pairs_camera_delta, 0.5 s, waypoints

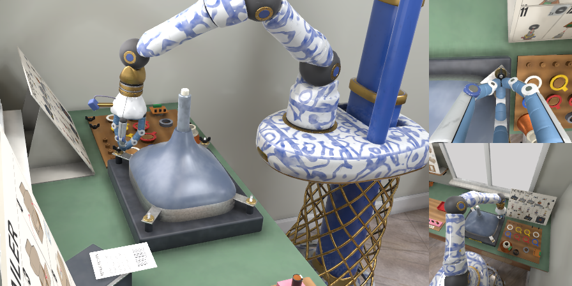R -237 4 1310, -18 88 45, 16 -42 89, 0, tips 0 -6 147, 8 5 147, -5 4 145. Base. Camera 711, 8 -89 -46

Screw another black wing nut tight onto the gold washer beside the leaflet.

position x=-7 y=+2 z=-1 rotation rx=+1.8 ry=-8.3 rz=-9.7 grip=+2 thumb thumb_x=+0 thumb_y=-1 thumb_z=+0 index index_x=+1 index_y=+0 index_z=+0 middle middle_x=-1 middle_y=+1 middle_z=+0 | base forward=+0 left=+0 turn_left=+0.0
